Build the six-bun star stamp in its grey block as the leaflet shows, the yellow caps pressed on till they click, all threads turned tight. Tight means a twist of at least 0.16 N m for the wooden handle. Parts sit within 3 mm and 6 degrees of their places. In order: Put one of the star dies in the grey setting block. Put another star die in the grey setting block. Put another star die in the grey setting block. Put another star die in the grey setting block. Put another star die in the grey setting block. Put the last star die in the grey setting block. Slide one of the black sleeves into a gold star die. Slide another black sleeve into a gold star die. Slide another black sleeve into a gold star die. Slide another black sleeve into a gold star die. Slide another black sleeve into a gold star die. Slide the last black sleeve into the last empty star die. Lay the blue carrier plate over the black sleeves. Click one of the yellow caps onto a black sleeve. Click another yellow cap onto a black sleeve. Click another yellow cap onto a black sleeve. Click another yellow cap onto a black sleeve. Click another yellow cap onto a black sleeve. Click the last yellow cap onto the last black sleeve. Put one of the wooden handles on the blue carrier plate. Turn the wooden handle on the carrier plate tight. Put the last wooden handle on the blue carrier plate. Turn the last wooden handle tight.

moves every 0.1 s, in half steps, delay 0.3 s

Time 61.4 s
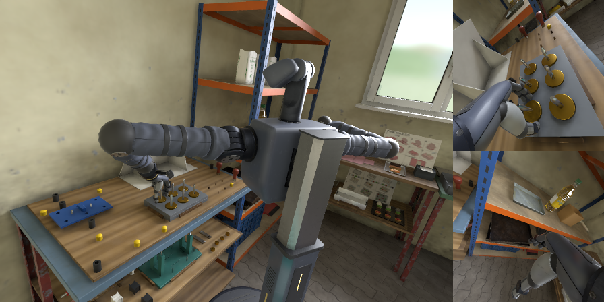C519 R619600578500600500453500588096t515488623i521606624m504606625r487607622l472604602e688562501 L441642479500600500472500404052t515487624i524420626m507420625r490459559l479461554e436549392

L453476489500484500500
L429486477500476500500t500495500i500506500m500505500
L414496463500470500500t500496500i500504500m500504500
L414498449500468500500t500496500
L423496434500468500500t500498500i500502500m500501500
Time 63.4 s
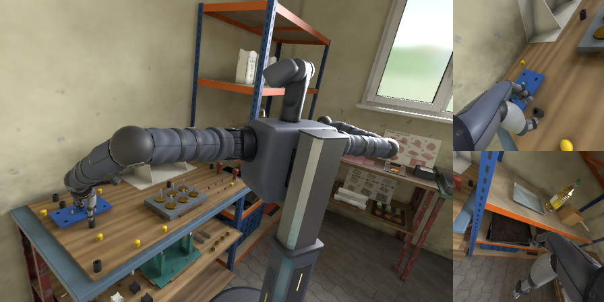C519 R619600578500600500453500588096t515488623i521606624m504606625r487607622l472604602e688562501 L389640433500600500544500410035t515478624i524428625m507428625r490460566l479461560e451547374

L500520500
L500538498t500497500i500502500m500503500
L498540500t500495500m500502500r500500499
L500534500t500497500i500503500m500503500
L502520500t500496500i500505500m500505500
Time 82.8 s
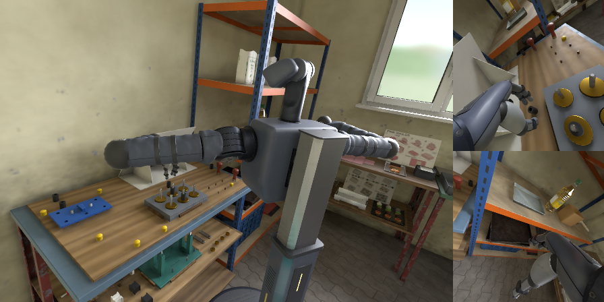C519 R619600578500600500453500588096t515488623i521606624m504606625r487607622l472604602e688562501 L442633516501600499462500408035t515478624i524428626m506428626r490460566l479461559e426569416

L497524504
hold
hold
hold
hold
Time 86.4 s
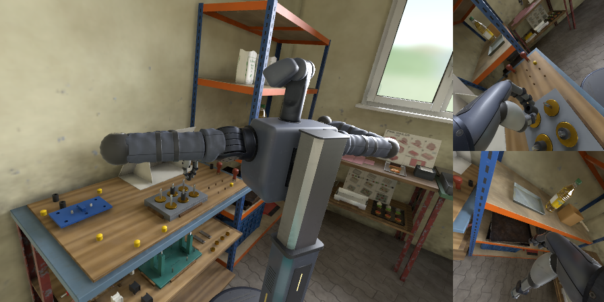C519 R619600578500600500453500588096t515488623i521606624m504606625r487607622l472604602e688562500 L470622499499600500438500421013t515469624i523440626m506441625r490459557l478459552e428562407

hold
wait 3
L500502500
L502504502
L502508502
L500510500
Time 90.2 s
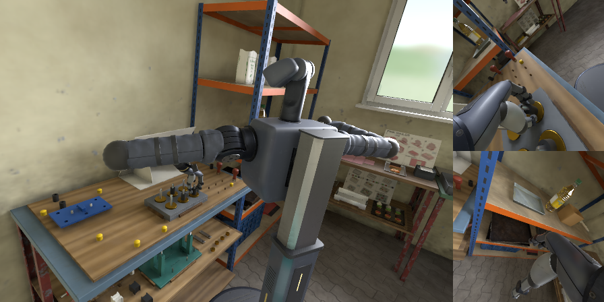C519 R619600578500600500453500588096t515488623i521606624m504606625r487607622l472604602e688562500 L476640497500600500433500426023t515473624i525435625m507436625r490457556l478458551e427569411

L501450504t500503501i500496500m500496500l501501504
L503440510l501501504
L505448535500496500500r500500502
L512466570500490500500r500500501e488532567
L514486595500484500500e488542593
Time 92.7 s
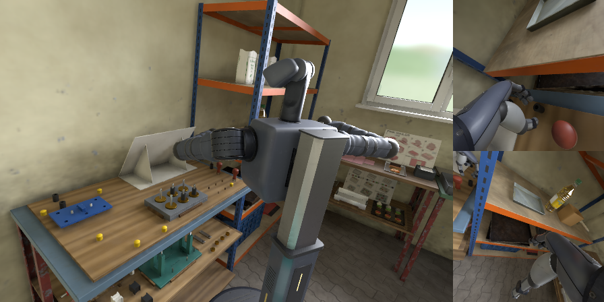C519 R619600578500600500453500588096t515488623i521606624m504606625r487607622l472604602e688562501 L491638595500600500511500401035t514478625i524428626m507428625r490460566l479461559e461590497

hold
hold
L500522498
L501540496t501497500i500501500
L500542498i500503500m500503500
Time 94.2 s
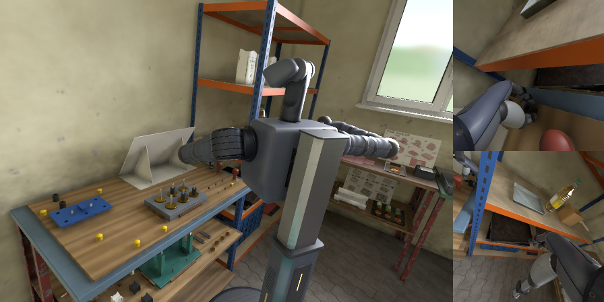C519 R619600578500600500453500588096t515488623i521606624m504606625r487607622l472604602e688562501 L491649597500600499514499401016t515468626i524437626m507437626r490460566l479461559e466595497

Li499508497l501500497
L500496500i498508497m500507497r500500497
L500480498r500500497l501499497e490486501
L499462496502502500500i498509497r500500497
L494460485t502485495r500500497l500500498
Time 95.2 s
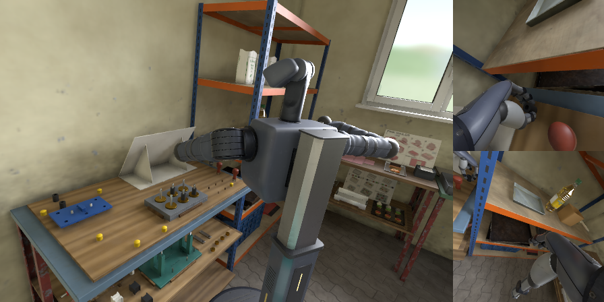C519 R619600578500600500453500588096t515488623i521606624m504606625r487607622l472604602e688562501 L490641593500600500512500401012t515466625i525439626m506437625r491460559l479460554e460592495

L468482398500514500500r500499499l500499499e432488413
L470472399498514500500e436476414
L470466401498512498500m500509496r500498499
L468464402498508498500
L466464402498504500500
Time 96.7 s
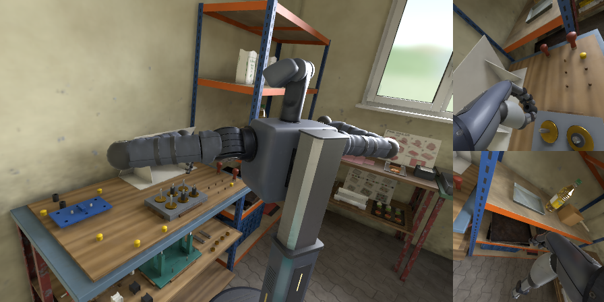C519 R619600577500600500453500588096t515488623i521606624m504606625r487607622l472604602e688562501 L464623515499600501496501400012t515466625i525440626m506438625r490457556l478459551e426571419

hold
hold
hold
hold
L500502500
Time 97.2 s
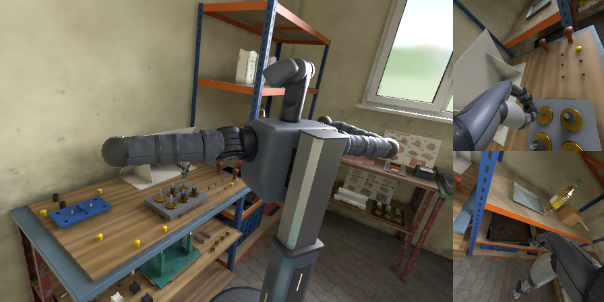C519 R619600578500600500453500588096t515488623i521606624m504606625r487607622l472604602e688562501 L461625507500600500497500400012t515466625i525440626m506438625r490457556l478459551e427565410

L500504498
L500508498
L500510498
L500512498
L500512500
L500510500t503482494i497511496
L500510500
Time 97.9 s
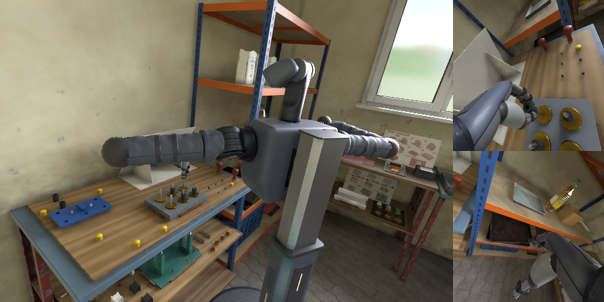C519 R619600578500600500453500588096t515488623i521606624m504606625r487607622l472604602e688562501 L461626507500600500497500400012t515466625i525440626m506438625r490457556l478459551e427566410

L500510500
L500510500
L500510500
L500512500
L500512500
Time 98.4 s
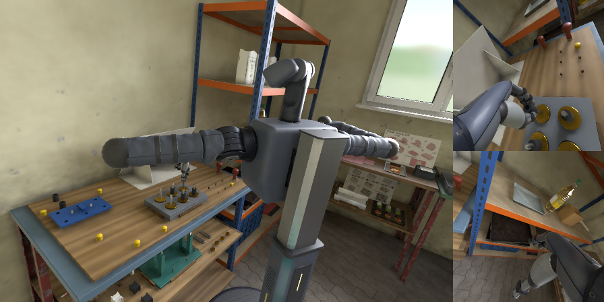C519 R619600578500600500453500588096t515488623i521606624m504606625r487607622l472604602e688562501 L461630507500600500497500400012t515466625i525440626m506438625r490457556l478459551e427567411

L500510500
L500510500
L500510500
L500510500
L500510500
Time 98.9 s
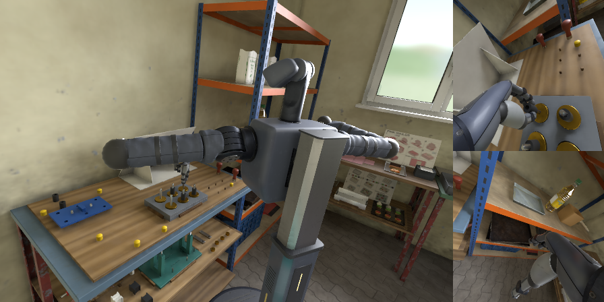C519 R619600578500600500453500588096t515488623i521606624m504606625r487607622l472604602e688562501 L461633507500600500497500400012t515466625i525440626m506438625r490457556l478459551e427568411

L500512500
L500512500
L500510500
L500510500
L500510500
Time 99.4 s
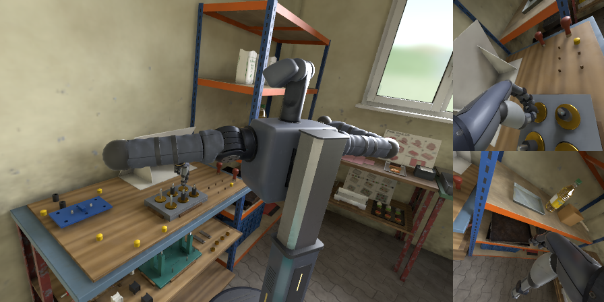C519 R619600578500600500453500588096t515488623i521606624m504606625r487607622l472604602e688562501 L461636507500600500497500400012t515466625i525440626m506438625r490457556l478459551e427569412

L500510498
L500512498t501491497i498506498m500504498
L500512500t499500500i500501500m500501500
L500508500t500501500i500499500m500498500
Lt500502500i500497500m500497500
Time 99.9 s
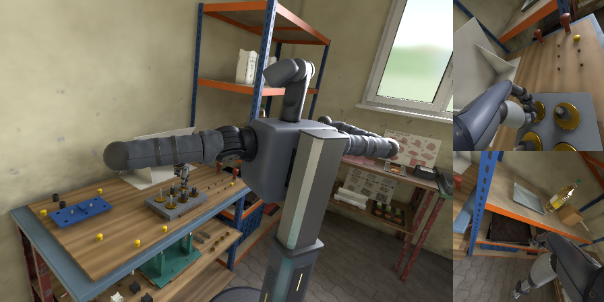C519 R619600578500600500453500588096t515488623i521606624m504606625r487607622l472604602e688562501 L461638507500600500497500400012t515466625i525440626m506438625r490457556l478459551e427570412

Lt500503500i500496500m500496500
Lt500508499i500492499m500492500r500501502l500501501
Lt500507499i499494499r500503503l501503503
Lt500504500i499497500m500498500r500502506l500502505
Lt500501500m500502500r500501504
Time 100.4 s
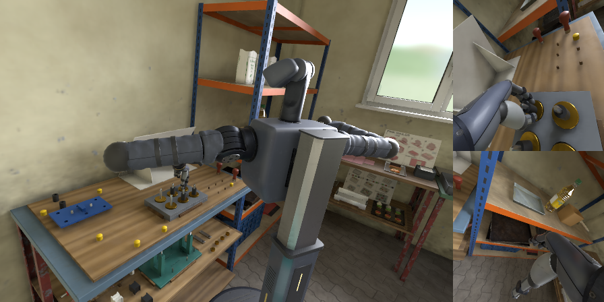C519 R619600578500600500453500588096t515488623i521606624m504606625r487607622l472604602e688562501 L461640507500600500497500400018t515469625i525436626m506435625r490457556l478459551e427571412

L500488500i500501500r500500503l500500502
L500470500r500500502l500499503
L498454500r500500502
L496448499500498500500r500500502l501500502
L475450492500490500500t500503500i500496500m500496500r500500502l501500501
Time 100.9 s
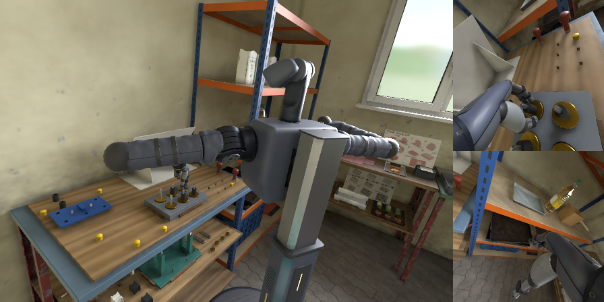C519 R619600578500600500453500588096t515488623i521606624m504606625r487607622l472604602e688562501 L461639507500600500497500400029t515475624i524431626m506431625r490460562l478461556e427570412

L444456484500480500500r500500502l501500501
L417464476500470500500i500497500m500497500l500500501
L403472472500464500500r500500501
L397480471500464500500
L395486472500464500500
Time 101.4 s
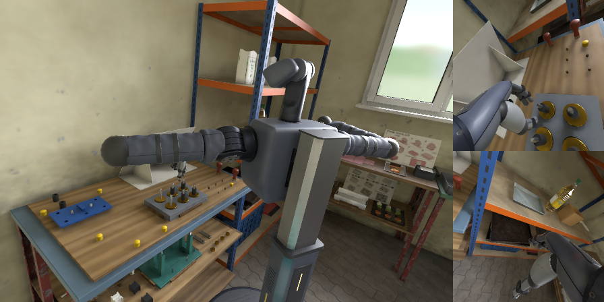C519 R619600578500600500453500588096t515488623i521606624m504606625r487607622l472604602e688562501 L455627505500600501505501400033t515477624i524429625m506429625r490460565l479460559e428563407

L393494472500464500500
L393502472500464500500
L393510472498464500500e503502490
L393516472498466502500
L395520471500466502500
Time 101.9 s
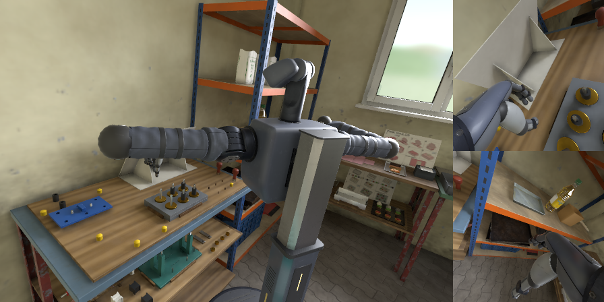C519 R619600578500600500453500588096t515488623i521606624m504606625r487607622l472604602e688562501 L427622498500600501538501407035t515478624i524428625m506428625r490460566l478461559e432553397

L398526467500466502500
L400524465500466502500
L401522461500466500500
L404522454500466500500
L405518448500464502500
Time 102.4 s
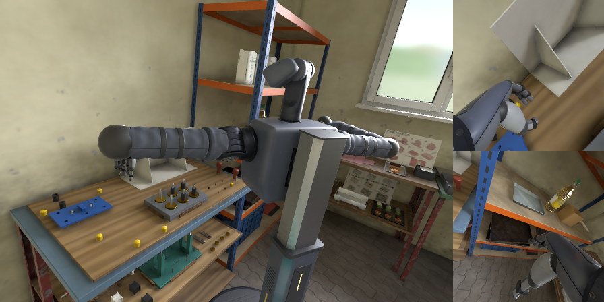C519 R619600578500600500453500588096t515488623i521606624m504606625r487607622l472604602e688562500 L398626489500600500566500425035t515478624i524428625m506428625r490460566l478461559e433553396

L407514444500462502500
L410512440500462502500
L412512437500462502500
L413512435500462502500
L422514440500466500500
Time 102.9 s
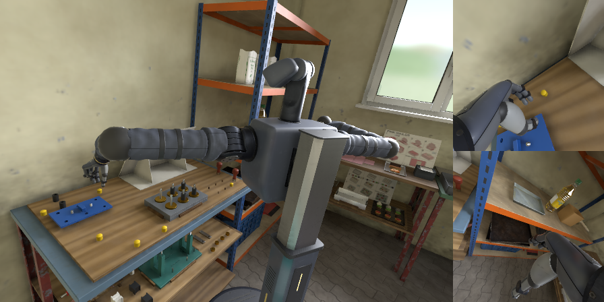C519 R619600578500600500453500588096t515488623i521606624m504606625r487607622l472604602e688562500 L374631478500600500585500448035t515478624i524428625m506428625r490460566l478461559e431555398

L437520448500470500500
L455526463498478502500
L473528478498488502500
L487520490
L497508495500498502500
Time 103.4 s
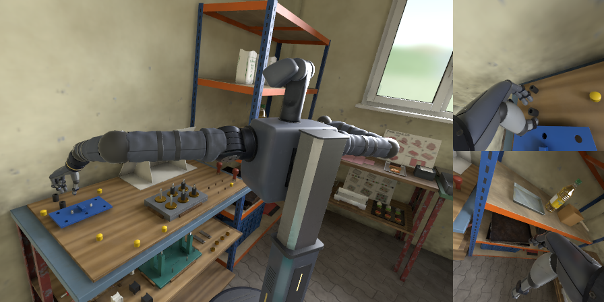C519 R619600578500600500453500588096t515488623i521606624m504606625r487607622l472604602e688562500 L350636459501600500598500482035t515478624i524428625m506428625r490460566l478461559e429559403

hold
hold
hold
hold
L502520500
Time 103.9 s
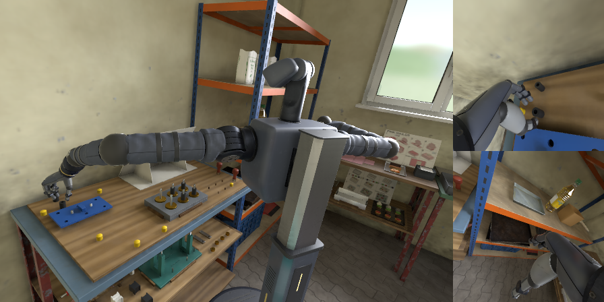C519 R619600578500600500453500588096t515488623i521606624m504606625r487607622l472604602e688562500 L347640456500600500599500488035t515478624i524428625m506428625r490460566l478461559e429562405

L504538501t500498500i500503500m500503500
L504540503500500498500t501495499i500502499m500502499
L500530500t500497500i500503500m500503500
L500518500t500496500i500504500m500505500
Li500503501m500504501
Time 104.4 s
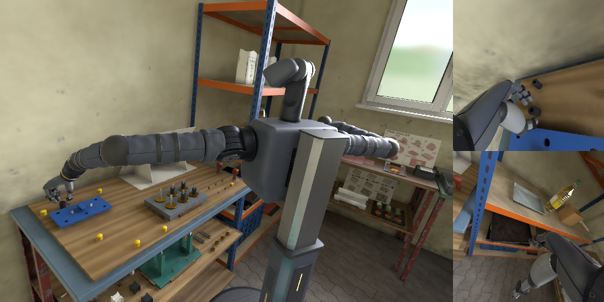C519 R619600578500600500453500588096t515488623i521606624m504606625r487607622l472604602e688562500 L347645456500600499599500488032t515477624i524429625m506429625r490460566l478461559e428563406

Lt500497500i500504500m500505500
Lt500496500i500505500m500505500
Li500506500m500505500
Lt500496500i500505500m500505500
Lt500501500i500505500m500500499
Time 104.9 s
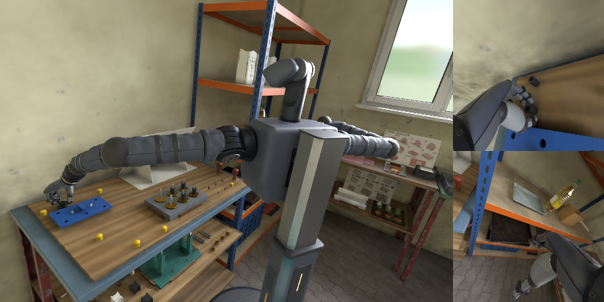C519 R619600578500600500453500588096t515488623i521606624m504606625r487607622l472604602e688562501 L347648456500600500599500488022t515472624i524434625m506435625r490460566l478461559e428565407

Li500506500
Lt500496499i499502499m500503499
Lt501488497i499503498m500506499r500500498l501500498
Lt501487497r500500497
L500494500t501490498l501500497
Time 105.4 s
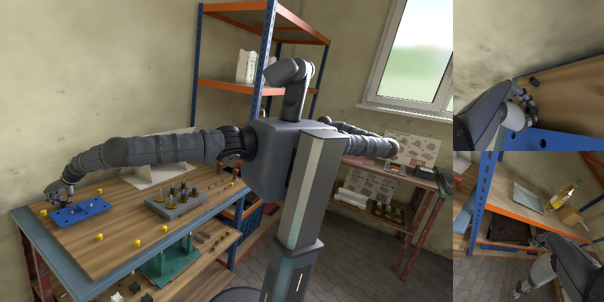C519 R619600578500600500453500588096t515488623i521606624m504606625r487607622l472604602e688562500 L347648456500600500599500488017t515471625i524441626m506438625r490460566l478461559e428565407

L500476500t501489497i499504499m499506498r500500497
L504456503500502500500t501488497i499505499m499507497r500500497l501500498
L519444511500510500500r500500497l500500498
L534444519500522500500i499505498r500500497l500500498
L547454527502532500500m500507497l500500498
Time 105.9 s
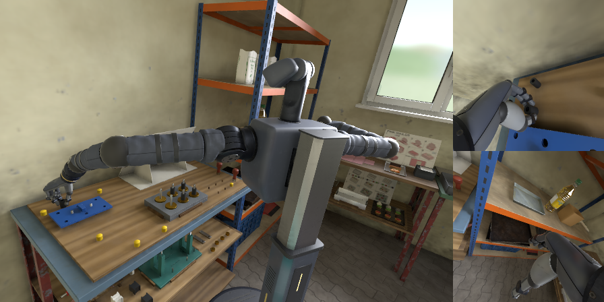C519 R619600578500600500453500588096t515488623i521606624m504606625r487607622l472604602e688562500 L347645456500600500599500488014t515469624i524441625m506439626r490460562l479461556e428564407

L556466530502538500500t501487496i499506498m500508497r500499497l500499498
L562474529500538498500t501485495m500508496l500499498
L562476529500538498500t501484495i499507498m499509496l500499498
L565476528500538500500t501484495r499499499e516480472
L567476524500538500500l500499499
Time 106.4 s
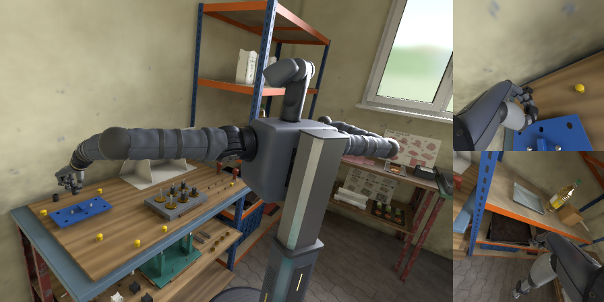C519 R619600578500600500453500588096t515488623i521606624m504606625r487607622l472604602e688562501 L359633463500600500593500463013t515469624i524441625m506439625r490460558l479460553e431555399

L570474520500540498500r500499499
L572476517500540498500
L577474513500538498500
L580470508500538498500r499498499
L585468500500538498500
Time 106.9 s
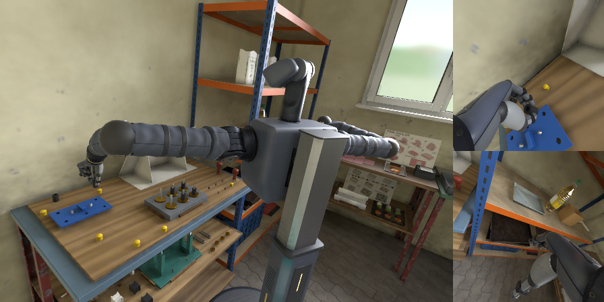C519 R619600578500600500453500588096t515488623i521606624m504606625r487607622l472604602e688562501 L377626469500600500573500432013t515468624i524441625m505440625r490459556l478458551e436549392

L589470497500538498500
L594472494500540498500
L596474490500540498500
L597478488500538498500
L597484488500538498500
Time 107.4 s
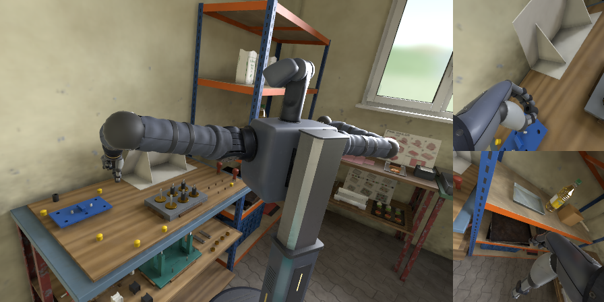C519 R619600578500600500453500588096t515488623i521606624m504606625r487607622l472604602e688562501 L400618471500600500545500410013t515468624i524441625m505440625r489457556l478458551e443541384

L595492490500538498500
L590500491500538498500
L586510494500540498500t500484495m500510496
L583516498500540498500
L581522502500538500500
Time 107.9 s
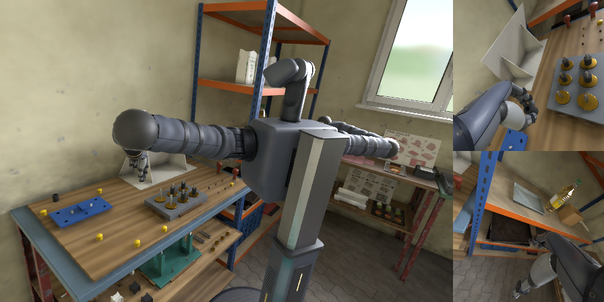C519 R619600578500600500453500588096t515488623i521606624m504606625r487607622l472604602e688562501 L426614468500600500510500400013t515468624i524441625m505440625r489457556l478458551e452537375

L576528503498536500500
L564532503498532498500
L550532505500526498500
L534530503500518500500
L520524501500510500500
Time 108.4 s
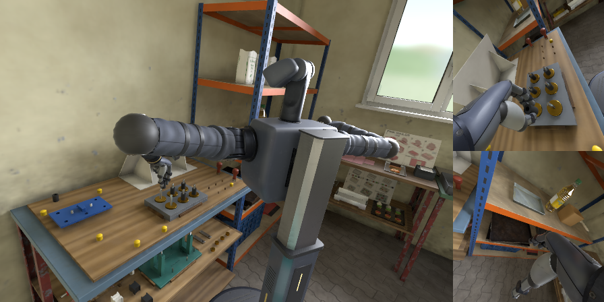C519 R619600578500600500453500588096t515488623i521606624m504606625r487607622l472604602e688562501 L448619468500600500474500403013t515468624i524441625m506440625r489457556l478458551e453539374

L510514501
hold
hold
hold
hold
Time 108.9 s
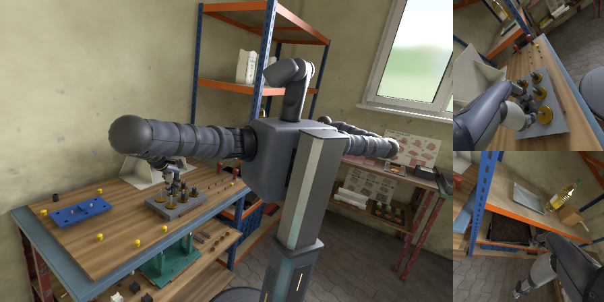C519 R619600578500600500453500588096t515488623i521606624m504606625r487607622l472604602e688562501 L455625469500600500463500407013t515468624i524441625m506440625r489457556l478458551e449541377

hold
L500502500
L500506500
L502510500
L500512500m500511495
L500512500
L500510500
L500510500
L500512500e496510501
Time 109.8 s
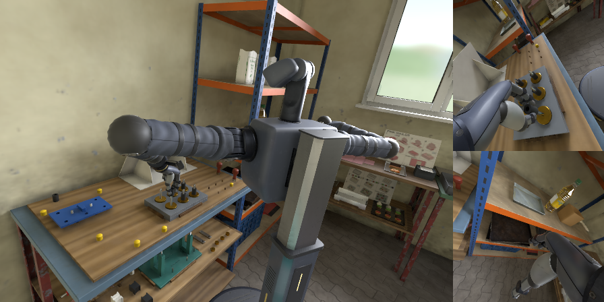C519 R619600578500600500453500588096t515488623i521606624m504606625r487607622l472604602e688562500 L455627469500600500463500407013t515468624i524441625m506440625r489457556l478458551e448542378

L500512500
L500510500
L500510500
L500510500
L500512500
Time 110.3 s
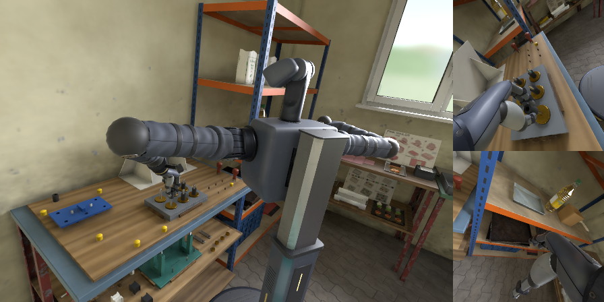C519 R619600578500600500453500588096t515488623i521606624m504606625r487607622l472604602e688562500 L455630469500600500463500407013t515468624i524441625m506440625r489457556l478458551e447543379

L500512500
L500512500
L500510500
L500510500
L500512500
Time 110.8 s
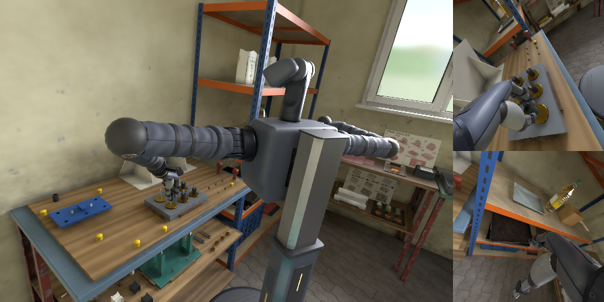C519 R619600578500600500453500588096t515488623i521606624m504606625r487607622l472604602e688562500 L455633469500600500463500407013t515468624i524441625m506440625r489457556l478458551e445544380

L500512500
L498512500
L498510500
L500510500t500490497i499504498m500507496
L500512500t500498499i500501499m500502499
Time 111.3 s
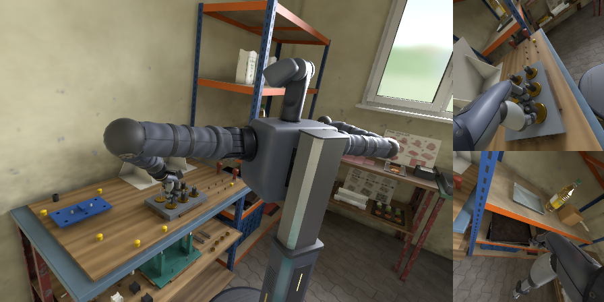C519 R619600578500600500453500588096t515488623i521606624m504606625r487607622l472604602e688562500 L455636469500600500463500407013t515468624i524441625m506440625r489457556l478458551e444545381

L500510500t500501500i500499500m500499500
L500506500t500502500i500498500m500498500
Lt500503500i500496500m500496500
Lt500505500i500493500m500494500r500501501l500500501
Li500493500m500494500r500502504l501502503
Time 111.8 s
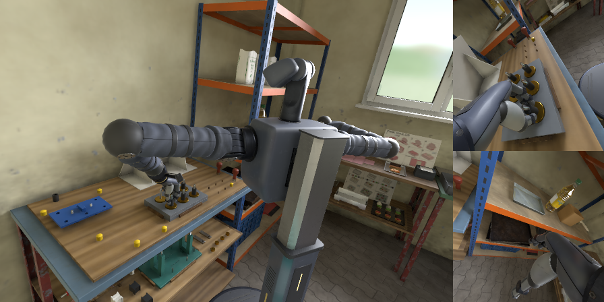C519 R619600578500600500453500588096t515488623i521606624m504606625r487607622l472604602e688562500 L455639469500600500463500407015t515470624i524441625m506439625r489457556l478458551e443546383

Lt500502500l501502505
L500488500m500499500r500501506l500501503
L500468500l500500502
L496450501t500503500i500496500m500497500r500500502l500500502
L489436504500496500500r500500502
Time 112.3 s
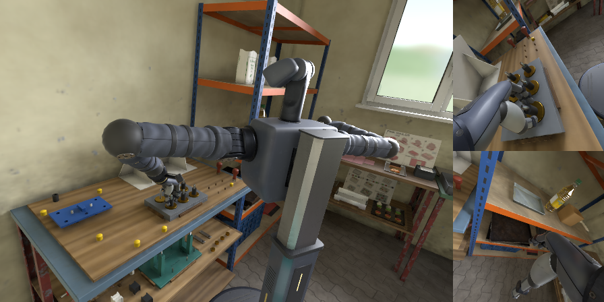C519 R619600578500600500453500588096t515488623i521606624m504606625r487607622l472604602e688562500 L455640469500600500463500407028t515475624i524433625m506432625r490459559l478460554e442546383

L467436515500486500500r500500502
L435448527500476500500l501500502
L410462535500468500500r500500502
L399474538500464500500
L396482533500462500500l500500501
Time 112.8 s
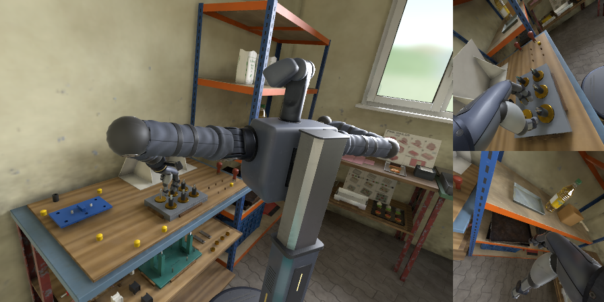C519 R619600578500600500453500588096t515488623i521606624m504606625r487607622l472604602e688562501 L453628470500600500466500406033t515477624i524429625m506429625r490459563l478460557e447542378

L397488529500462500500r500501501l500501501
L397492525500462500500
L396496519500462502500
L393502513500462502500
L392504506502462502500e480524523
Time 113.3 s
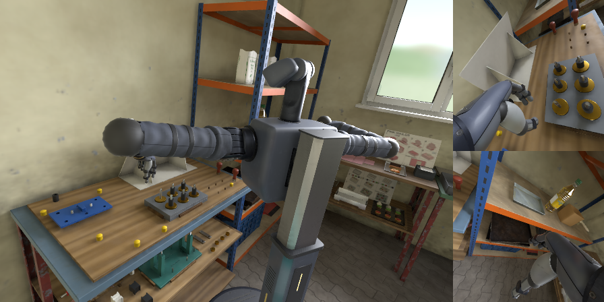C519 R619600578500600500453500588096t515488623i521606624m504606625r487607622l472604602e688562500 L425619479501600500500500400034t515478624i524428625m506429625r490459566l478461559e442545383

L391508498502462502500
L392510492500462502500
L393514486498462502500
L396518481500460502500
L398520477500462502500
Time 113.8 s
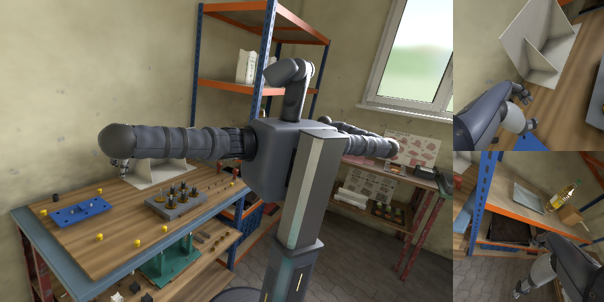C519 R619600578500600500453500588096t515488623i521606624m504606625r487607622l472604602e688562500 L396620482501600501535500406034t515478624i524428625m506429625r490460566l478461560e437550390

L401520475500462502500
L404522476500462502500
L411524475500462502500
L415524475498462502500
L418522478498462502500
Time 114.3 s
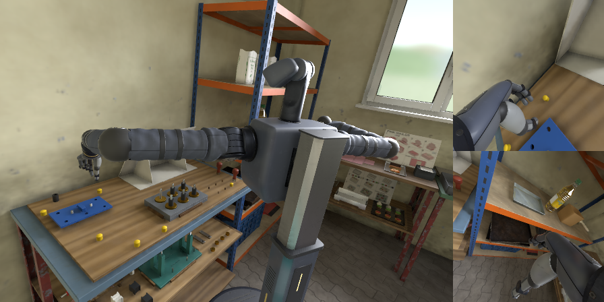C519 R619600578500600500453500588096t515488623i521606624m504606625r487607622l472604602e688562500 L368624477501600501566500425034t515478624i524428625m506429625r490460566l478461560e431556398

L424524481499462504500
L428528483499462504500
L435530486498466502500
L445532488498470502500
L461534492498478502500
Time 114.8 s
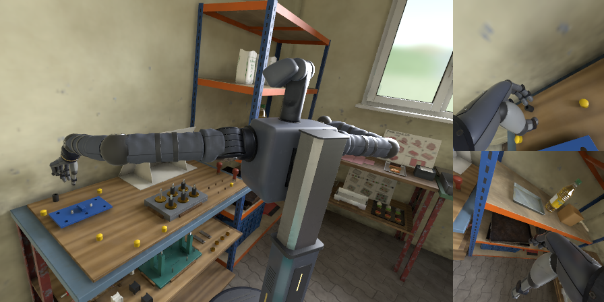C519 R619600578500600500453500588096t515488623i521606624m504606625r487607622l472604602e688562500 L345630471501600501588500453034t515478624i524428625m506429625r490460566l478461560e427564410

L477532495498486502500
L490524497
L496512497500498502500
hold
hold
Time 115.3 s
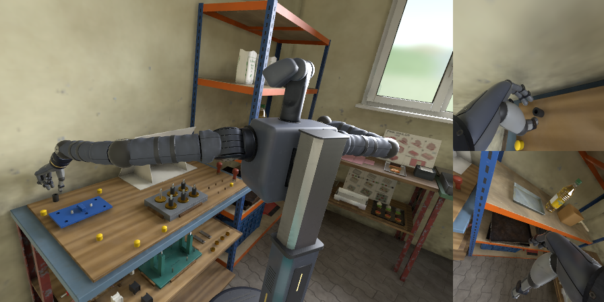C519 R619600578500600500453500588096t515488623i521606624m504606625r487607622l472604602e688562500 L332639468501600500597499476034t515478624i524428625m506429625r490460566l478461560e425572425

hold
hold
L502518500
L502536500t500498500i499503500m500502500
L502542500t500496499i499501500r500500499
L500534502t500497500i500502500m500503500
